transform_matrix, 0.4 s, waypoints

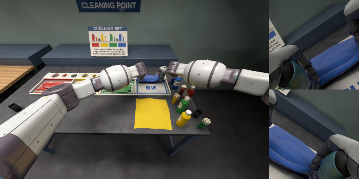R 891 -241 69, 15 0 -99, 99 -1 15, 0, tips 22 52 151, 29 72 155, 6 69 154. L 877 -60 69, 15 -1 -99, -99 0 -15, 0, tips 22 -55 151, 30 -67 154, 6 -66 154. Base. Head 0 46. Camera 202 0 632, 70 0 -72, 0 -100 0
right matrix: 0.013 0.988 0.155 0.891 1.000 -0.013 -0.005 -0.241 -0.003 0.155 -0.988 0.069; gripper: 0.000; thumb: 0.022 0.052 0.151; index: 0.029 0.072 0.155; middle: 0.006 0.069 0.154
left matrix: -0.001 -0.989 0.150 0.877 -1.000 0.000 -0.009 -0.060 0.008 -0.150 -0.989 0.069; gripper: 0.000; thumb: 0.022 -0.055 0.151; index: 0.030 -0.067 0.154; middle: 0.006 -0.066 0.154
base: 0.000 0.000 0.000
head: -0.001 0.799

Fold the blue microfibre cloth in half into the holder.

right matrix: 0.013 0.987 0.162 0.871 1.000 -0.013 -0.005 -0.242 -0.002 0.162 -0.987 0.058; thumb: 0.024 0.066 0.146; index: 0.029 0.058 0.149; middle: 0.006 0.064 0.151
left matrix: -0.009 -0.987 0.159 0.856 -1.000 0.009 -0.001 -0.060 -0.001 -0.159 -0.987 0.057; thumb: 0.024 -0.069 0.146; index: 0.029 -0.056 0.149; middle: 0.006 -0.062 0.151
head: 0.001 0.799
